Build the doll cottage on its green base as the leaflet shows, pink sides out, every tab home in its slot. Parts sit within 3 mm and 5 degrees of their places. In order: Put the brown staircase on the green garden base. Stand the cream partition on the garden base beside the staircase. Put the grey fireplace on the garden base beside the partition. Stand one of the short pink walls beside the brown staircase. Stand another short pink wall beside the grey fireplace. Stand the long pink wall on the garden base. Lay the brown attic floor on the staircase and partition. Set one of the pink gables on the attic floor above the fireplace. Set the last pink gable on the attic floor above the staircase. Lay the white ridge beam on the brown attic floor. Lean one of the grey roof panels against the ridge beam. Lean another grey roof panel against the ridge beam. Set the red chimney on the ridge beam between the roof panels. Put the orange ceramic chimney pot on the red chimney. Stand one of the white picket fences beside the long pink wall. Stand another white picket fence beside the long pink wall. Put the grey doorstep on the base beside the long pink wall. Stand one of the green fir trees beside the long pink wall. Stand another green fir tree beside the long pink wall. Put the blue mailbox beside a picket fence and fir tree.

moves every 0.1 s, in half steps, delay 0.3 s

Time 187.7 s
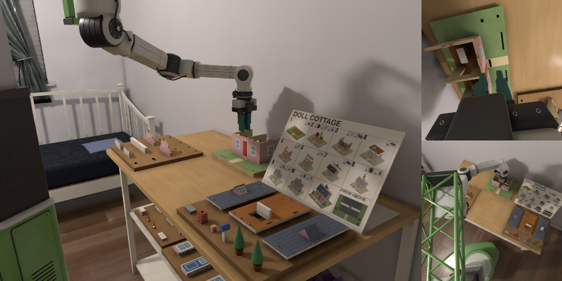C517 R536589572500600500414500448020e459522602

R503512385e545516455
R502514387e546518449
R502514387e547516447
R501512386e548514441
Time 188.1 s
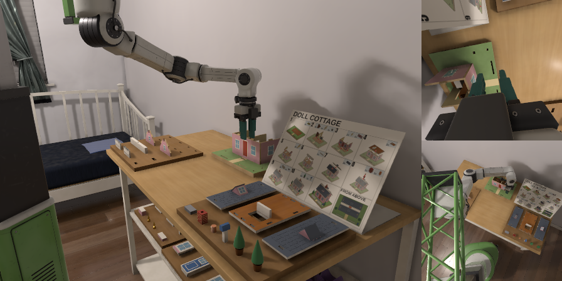C517 R537591547500600500414500448032e468525594

R503512385e547512437
R504512386
R502514387
R502514387
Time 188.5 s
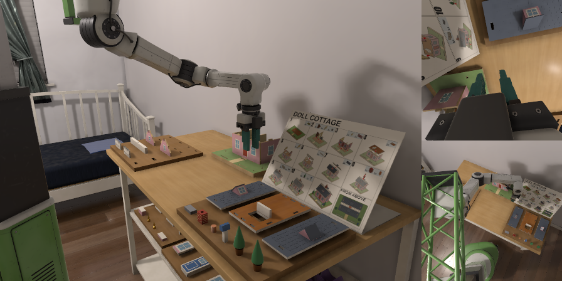C517 R537594523500600500414500448032e479528581

R504514386
R504514386e538502414
R502514387e536498411
R502514387500498500500e528498406
